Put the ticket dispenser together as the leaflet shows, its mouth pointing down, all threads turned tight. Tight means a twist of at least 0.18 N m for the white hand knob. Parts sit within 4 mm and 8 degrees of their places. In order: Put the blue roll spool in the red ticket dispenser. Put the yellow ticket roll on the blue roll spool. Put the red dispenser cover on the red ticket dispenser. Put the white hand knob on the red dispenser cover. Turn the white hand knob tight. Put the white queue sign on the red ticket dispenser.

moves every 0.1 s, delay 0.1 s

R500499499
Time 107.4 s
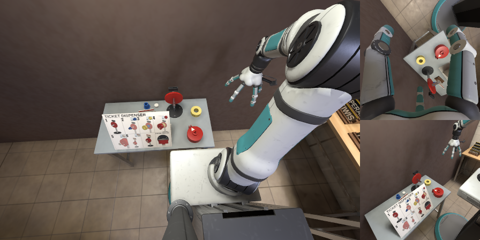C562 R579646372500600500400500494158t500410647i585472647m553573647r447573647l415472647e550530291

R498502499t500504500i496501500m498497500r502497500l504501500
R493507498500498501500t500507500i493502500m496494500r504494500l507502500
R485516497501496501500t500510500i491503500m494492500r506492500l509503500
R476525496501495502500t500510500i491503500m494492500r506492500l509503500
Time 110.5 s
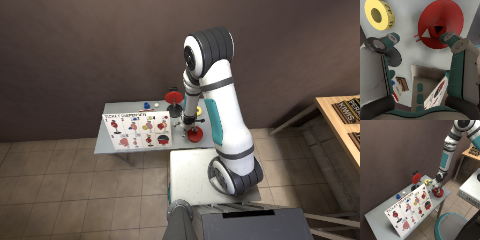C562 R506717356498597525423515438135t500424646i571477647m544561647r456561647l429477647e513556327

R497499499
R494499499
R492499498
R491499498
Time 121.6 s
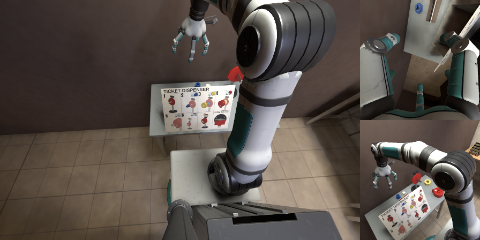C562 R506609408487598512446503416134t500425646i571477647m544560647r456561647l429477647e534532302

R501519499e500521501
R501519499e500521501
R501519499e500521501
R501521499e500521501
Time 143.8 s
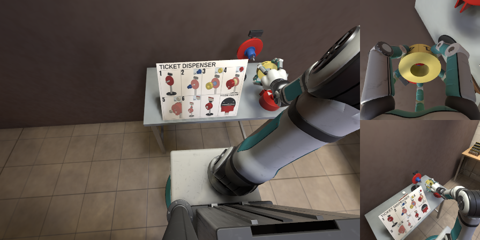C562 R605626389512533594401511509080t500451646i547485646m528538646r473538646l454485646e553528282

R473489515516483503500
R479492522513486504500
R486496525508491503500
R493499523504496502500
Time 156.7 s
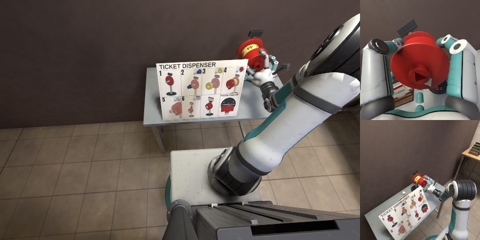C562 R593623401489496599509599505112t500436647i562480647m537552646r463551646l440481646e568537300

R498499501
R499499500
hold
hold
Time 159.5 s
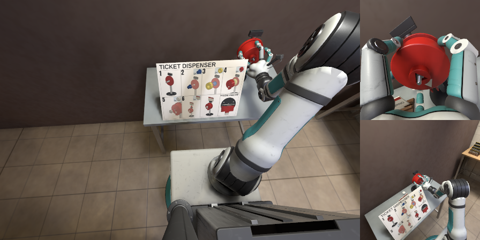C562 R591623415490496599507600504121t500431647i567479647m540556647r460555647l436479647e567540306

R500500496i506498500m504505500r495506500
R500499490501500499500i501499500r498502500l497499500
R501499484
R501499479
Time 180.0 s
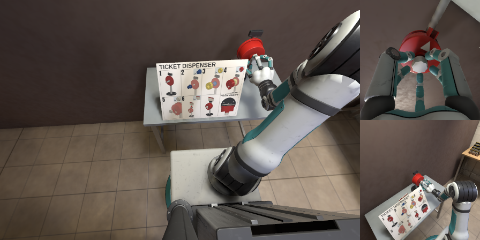C562 R592623401493500600408462493047t500468646i530491647m519525646r481526646l470490647e565535298

R500500499503500448500
R500499499503500447500
R500499499504500448500
R500499499504500449500
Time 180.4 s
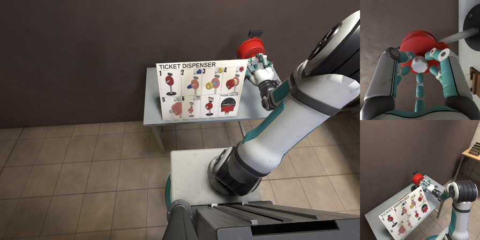C562 R592623401493500600408539493048t500468646i530491647m519526646r481526646l470490647e565535298

R500499499503500449500
R500499499503500450500
R500499499503500460500
R500500499502500472500
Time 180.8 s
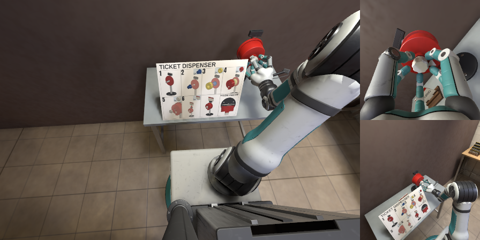C562 R592622401493500600461592497048t500468646i530491647m519526646r481526646l470490647e565535297

R500499499501500485500
hold
R500499500500500499500
hold
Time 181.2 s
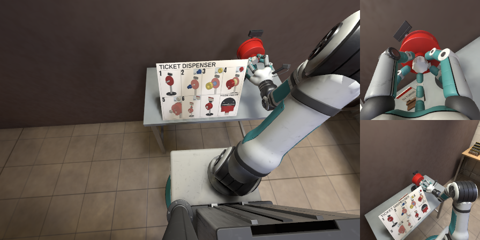C562 R592622401493500600487599499048t500468646i530491647m519526646r481526646l470490647e565535297

hold
Rt500501500i498500500m499499500r501499500l502501500
R500499499500500501500t500504500i495501500m497496500r503496500l505502500
Rt500508500m495494500r505494500l505502500
R500499499500500501500t500504500i495502500m497496500r503496500l506502500
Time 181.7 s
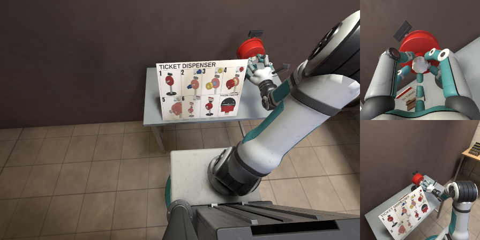C562 R592623401493501600486599498045t500470646i528491647m518525646r482525647l471491647e564535297

R500499499500500502500t500505500i495502500m497496500r503496500l506502500
R500499499500500503500t500501500i497501500r500499500l503501500
R500499499500500510500t500510496i487504493m492489494r508488493l513504493
R500499499499500520500t500519490i475508484m485479485r516477484l525508484
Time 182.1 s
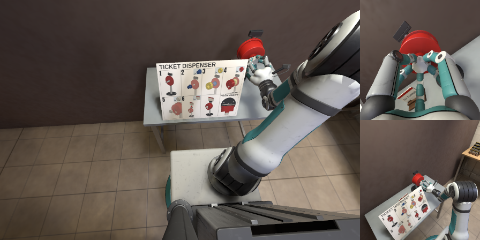C562 R592622401493500600484599498035t500475647i524492647m515521647r485521647l477493647e564535297

R500499499498500534500t500523486i470510478m481474478r520472478l531509478
R500499498497500546500i471511480m482475480r518473479
R500499498497500551500t500522486i471511479m481475479r518472478
R499499498497500553500t500523486i470512478m481474478r518471477l531509478
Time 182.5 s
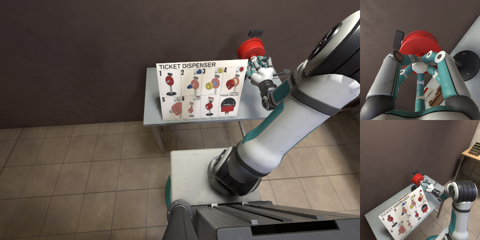C562 R592623401492500600433574495030t500477646i521492645m514519645r487520646l479494646e565535298

R499499498496500554500
R499499498496500554500
R499499498497500554500
R499499498497500554500
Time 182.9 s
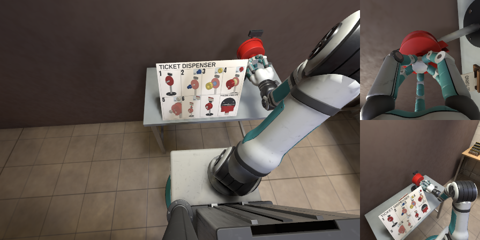C562 R592623401493500600400503493030t500477645i521492645m514518645r488520646l479494646e565535298

R499499498496500553500
R499499498496500553500i471513478m480474478r517470477l531508478
R499499498497500553500
R500499498497500553500
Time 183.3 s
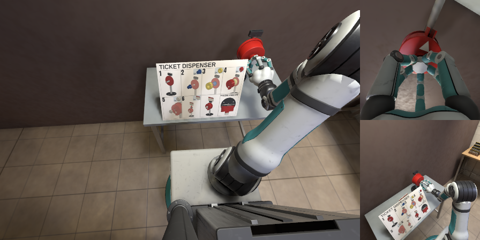C562 R592623401493500600429430495030t500477646i521492645m513518645r487520646l479493646e565535298

R500499498497500549500
R500498498498500537500
R500499498498500525500
R500499498499499512500
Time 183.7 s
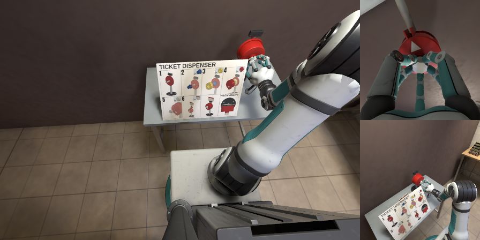C562 R592623401494500600480402498030t500477645i521492645m513519645r487519646l479493646e565535298

hold
R500499498500500501500
Ri471513479m481474479r517470477
hold
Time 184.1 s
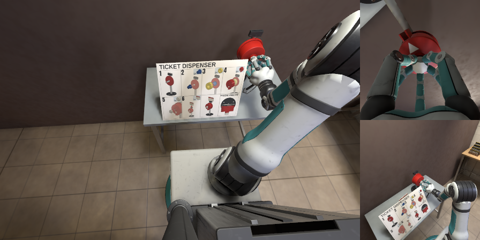C562 R592623401493500600491400499030t500477645i521492645m513519645r487519646l479493646e565535298

Rt500516492i480509488m487482488r512479487l522506487
R500499498500500499500t500504499i495502498m497495498r503495498l506502498
Rt500499500i500499500m501500500r500501500l499500500
R500499498501500499500i500500499
Rt500500499i500500499m500500499r500500499l500500499
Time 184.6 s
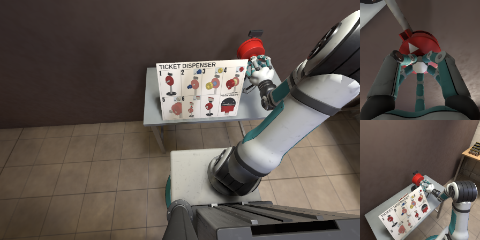C562 R592623401493500600490400499034t500475646i523492646m514520646r486521646l477493647e565535298

R500499499500500499500t500500499i500500499m500500499r500500499l500500499
R500499499500500496500t500497499i503499499m502502499r498502499l497499499
R500499498501500487500t500494500i506499500m504505500r496505500l493498500
R500499498501500476500t500494501i507499501m504505501r496504501
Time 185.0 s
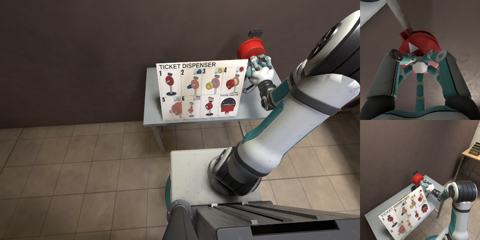C562 R592623401493500600485401499038t500473646i524491645m515521645r485522645l475492646e565535298

R500499499502500463500t500497501
R500499500503500454500
R500499500504500450500
R500499499503500449500
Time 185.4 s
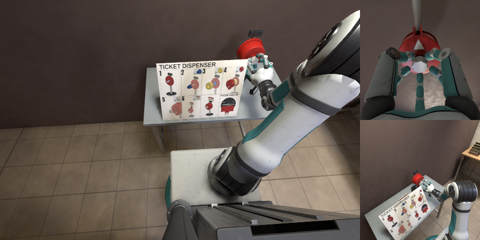C562 R592623401493500600440420496047t500468646i530490646m518526646r481526646l470490646e565535298

R500499499503500449500
R500499499503500449500
R500499499504500448500
R500499499504500448500
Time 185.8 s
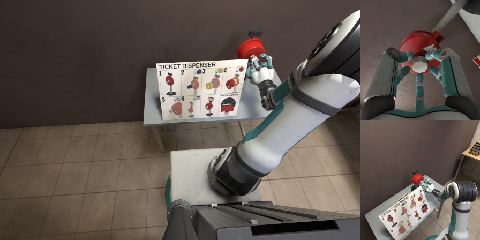C562 R592623401493500600401485493047t500468647i530490646m518526646r481526647l469490646e565535298

R500500499503500449500
R500500499503500449500
R500499499503500449500
R500499500504500449500
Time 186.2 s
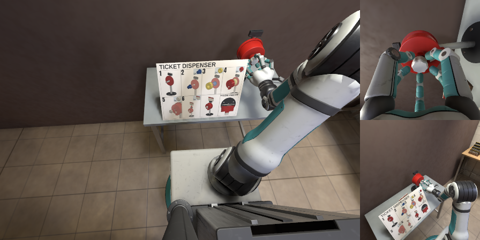C562 R592623401493500600419559494047t500468647i530490646m518526646r481526647l469490646e565535298

R499499500504500451500
R500499499503500461500
R500499499501500473500
R500499499501500485500
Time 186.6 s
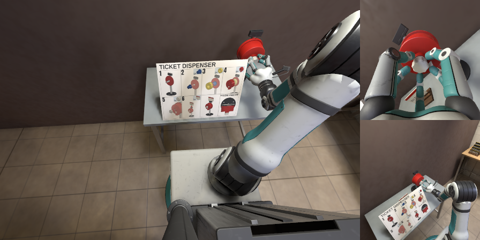C562 R592623401493500600476597498047t500468647i530490646m518526646r481526647l469490646e565535298

hold
hold
hold
R500499499500500501500t500503500i498501500m499498500r502497500l502500500
Rt500507500i495502500m497495500r504495500l506502500
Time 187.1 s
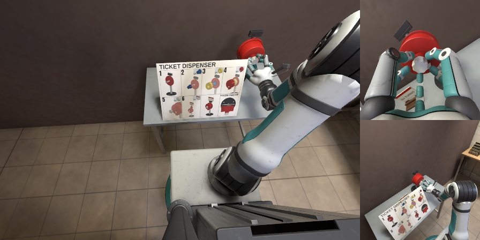C562 R592623401493500600488599499047t500469647i530490646m518526646r481526647l469490646e565535298

R500499499500500501500t500505500i491503500m495492500r503496500l509503500
R500499499500500502500t500505500i496501500m498497500r503496500l504501500
Rt500505500i496501500m497496500r503496500l504501500
R500499499500500502500t500502499i497501499m498497499r502497499l503501499
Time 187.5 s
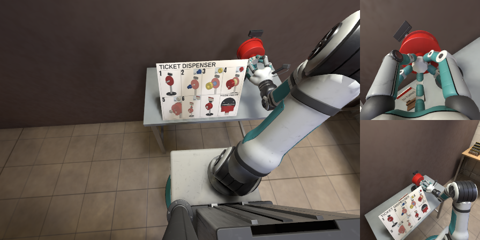C562 R592622401493500600486599499034t500476647i525492647m515520647r485521647l476492646e565535298

R500499499499500510500t500509495i486505493m491488493r508489493l514504493
R500499500498500521500t500515491i478507487m486481487r514481487l522507488
R500499499498500534500t500516491i476508485m485480485r514480485l523507486
R500499499498500545500r514481486
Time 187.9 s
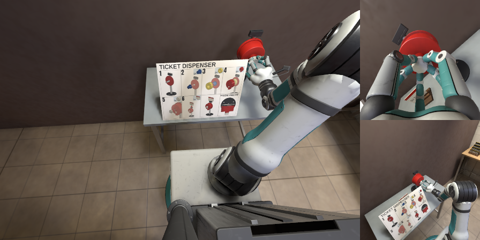C562 R592622401493501600465593497030t500478645i523492646m514518646r486519646l478494645e564535297

R500499499497500550500t500518490i474509483m483478483r516478483l526507484
R500499498497500551500t500520488i471511481m481476481r518476481l529508481
R500499498497500552500t500522486i468512477m480474477r519474478l531508478
R499499498497500552500
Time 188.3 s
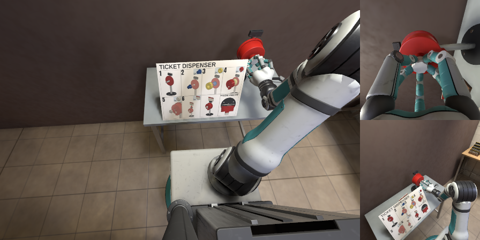C562 R592623401493500600411544494029t500478645i523492645m514518645r486518645l478494645e565535298

R499499498496500551500i468511478
R499499498496500551500m480474478
R500499498497500551500
R500499498497500551500
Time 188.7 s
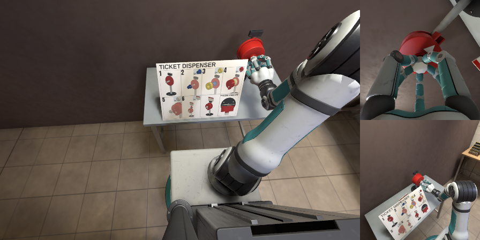C562 R592623401493500600405469493029t500478645i522492645m514518645r486518645l478494645e564535298

R499499498497500551500
R499499498497500551500
R499499498497500551500
R500499498498500542500
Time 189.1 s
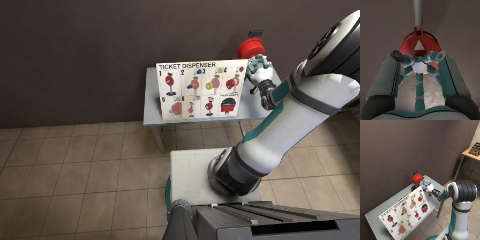C562 R592623402493500600454411497029t500478645i522492645m514518645r486518645l478494645e565535298

R500499498498500530500i469512478r520475478l532507478
R500499498499500517500
hold
hold
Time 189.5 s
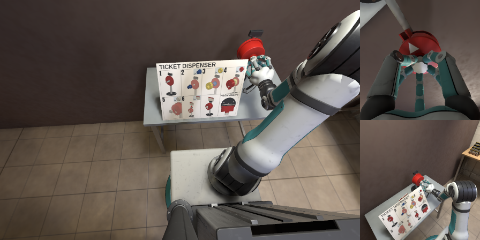C562 R592623402493500600491400499029t500478645i522492645m514518645r486518645l478493645e565535298

Rt500519489i473511482m482477482r518478482l528506482
R500499498500500499500t500508496i488505494m492490494r508490494l513503494
Rt500499500i499500500m500499500r500499500l501500500
R500499498500500499500i500499500m501500500r500501500l499500500
Ri500500499
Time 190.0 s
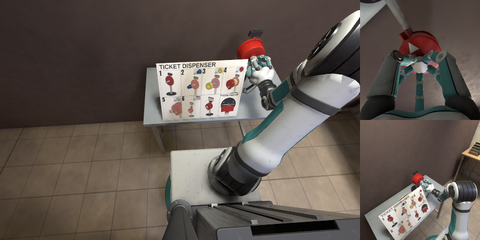C562 R592623401493500600490401499032t500476646i524492646m514519646r485519646l477493646e565535298

R500499499501500497500t500500499i500500499m500500499r500500499l500500499
R500499499501500489500t500498499i501500499m501501499r499501499l499500499
R500499499501500479500t500495500i505499500m503505500r497504500l495498500
R499499499502500466500t500493501i506498501m504506501r497506501l494498501
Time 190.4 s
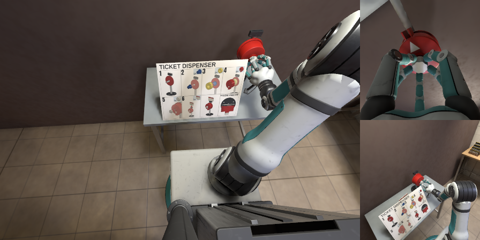C562 R592623401493500600478402498036t500474645i525491645m515520645r484520645l476493645e565535298

R499499499503500455500t500495501i504499501
R500499499504500450500
R500499499504500448500
R500499499503500448500
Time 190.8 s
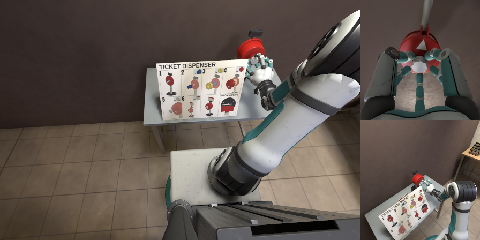C562 R592623401493499600422438494047t500469646i530490646m519526646r481526646l470491646e565535298

R500499499503500449500
R500499499503500449500i501500500
R500499499504500449500
R500499499504500448500
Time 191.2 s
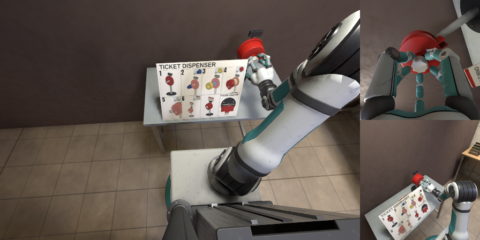C562 R592622401493500600401510493048t500468646i530490646m519526646r481526646l470491646e565535298

R500500500503500448500
R500499500503500449500
R500499499504500449500
R500499499504500449500
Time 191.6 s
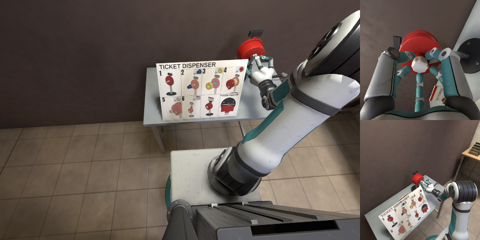C562 R592622401492500600437577495048t500468646i531490646m519526646r481526646l470491646e565535298

R500499499503500458500
R500499499502500470500
R500499499501500484500
R500499499500500494500
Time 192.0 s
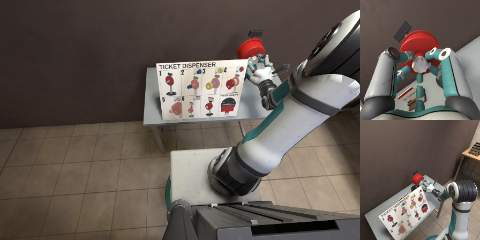C562 R592623401493500600487599499048t500468646i531490646m519526646r481526646l470491646e565535298

R500499499500500499500
hold
Rm499500500r501499500l501500500
Rt500503500i497501500m497497500r503497500l504501500
R500499499500500501500t500506500i493502500m496494500r505494500l507502500
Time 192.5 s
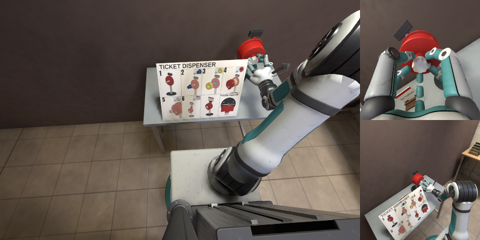C562 R592622401493500600489599499047t500469646i531490646m519526646r481525647l470491646e564535297

Rt500509500i490503500m495492500r503496500l504501500
R500500499500500501500t500504501i496501500m497496500r503496500l505501500
R500500499500500502500t500504501i496501500m500500499r503496500l504501500
R500499500500500502500t500506497i491503496m494491495r506492496l509503496
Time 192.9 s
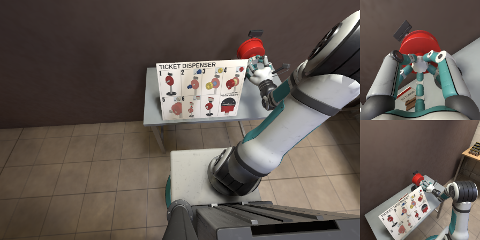C562 R592623401493500600488599499034t500475647i524492647m515521647r485520647l476492647e565535298

R500499500500500509500t500513492i481507489m487483489r511484489l518506489
R500499500499500518500t500515491i478508487m485480487r513482487l521507487
R500499499498500531500
R500499498497500544500t500516491i477508486m484481486r513481486l522508487
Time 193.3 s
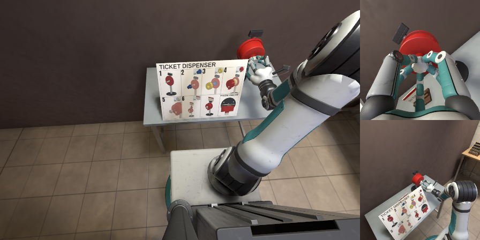C562 R592623401493500600461592497030t500477645i522493646m515519646r487519646l478492645e565535298

R500499499497500550500t500517491i475508485m483479485r514480485l524509486
R500499499497500551500t500520489i472509482m481477482r516477482l527510483
R500499498497500551500t500523486i468511477m479473477r519473478l531511478
R500499498497500552500
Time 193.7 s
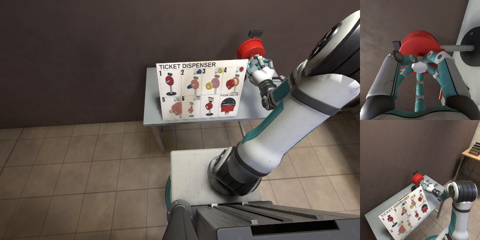C562 R592623402493500600413548493030t500478645i522493646m515518646r487518646l478492645e565535298

R499499498497500552500
R499499498497500551500
R500499498497500551500
R500499498497500552500
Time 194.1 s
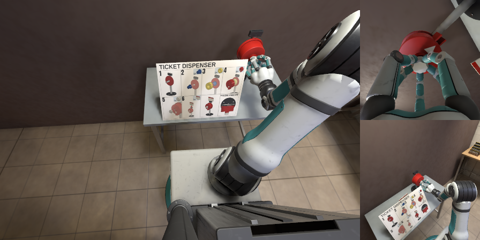C562 R592623402493500600404473493029t500478645i522493646m515518645r487518645l478492645e565535298

R499499498497500552500
R499499498497500551500
R500499498496500551500
R500499498497500544500i468510477m478474478r519474478l530512478
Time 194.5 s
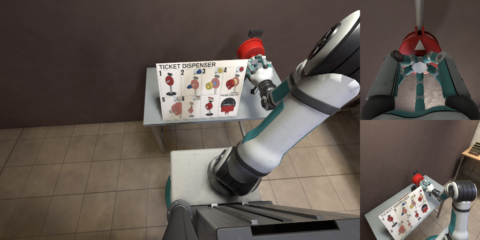C562 R592623402493500600459409497029t500478645i522493645m514518645r487518645l478492645e565535298

R500499498498500532500
R500499498499500519500
R500499498500500508500
hold
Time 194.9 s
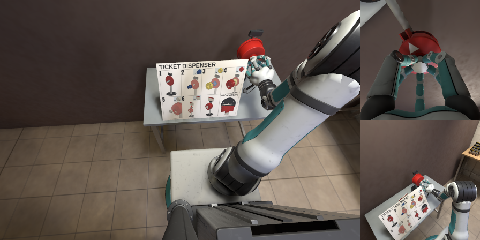C562 R592623402493500600490400499029t500478645i521493645m514518645r487518645l478492645e565535298

hold
Rt500517491i476507486m484481486r514481486l522509486
R500499498500500499500t500505498i493502497m495494497r505494497l507503497
Rt500499500i501500500m500500501r500500501l500500501
R500499499500500499500m501500500r500501500l499500500
R500499499500500498500t500500499m500500499r500500499
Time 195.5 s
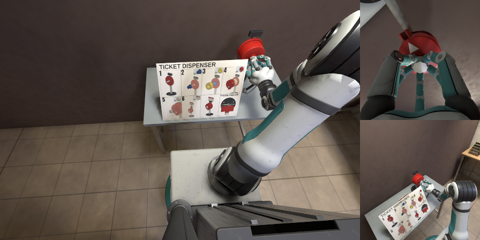C562 R592623401493500600490400499033t500476646i523493646m515520647r486519647l477491647e565535298

R499499499500500497500t500500499i500500499m500500499r500500499l500500499
R499499499501500490500t500497499i502499499m501502499r499502499l498500499
R500499499502500480500t500494500i506498500m503505500r496506500l494499500
R500499499502500466500t500493501r496507500l493499500
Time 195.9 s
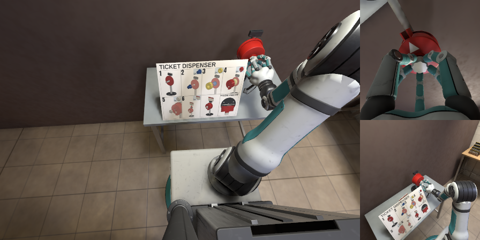C562 R592623401493500600483402498035t500474645i524493646m516520646r485520646l475490646e565535298

R500499499503500454500t500496501m502504501r497504501
R500499500503500449500i502499501l498500501
R500499500503500448500
R500499499504500448500
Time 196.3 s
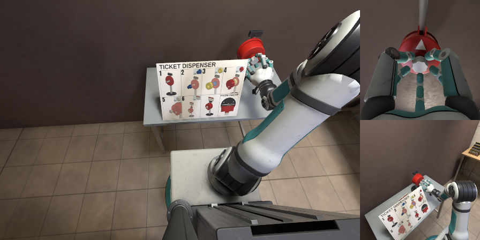C562 R592623402493500600428430495047t500468646i530491646m518525646r481526646l469490646e565535298

R500499499504500449500
R500499499504500449500
R500499499504500448500
R500499499503500448500
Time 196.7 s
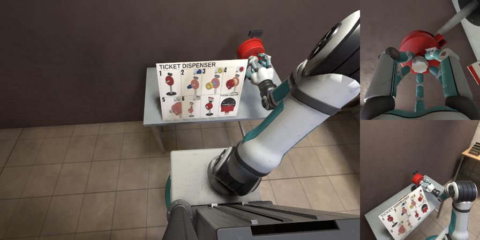C562 R592622402492500600400501492047t500468646i530490647m518525646r481526647l469490647e565535298

R500499500503500449500
R500499499504500449500
R500500499504500448500
R500499499504500449500
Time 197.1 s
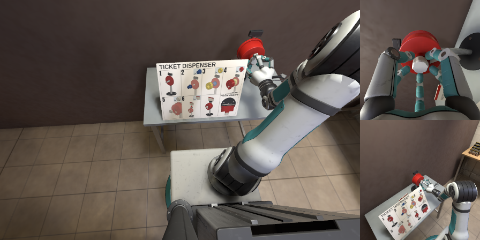C562 R592622402492500600430571494047t500468646i530490647m518525646r481526647l469490647e565535298

R500499499503500458500
R500499499502500470500
R500499499501500484500
R500499499500500494500
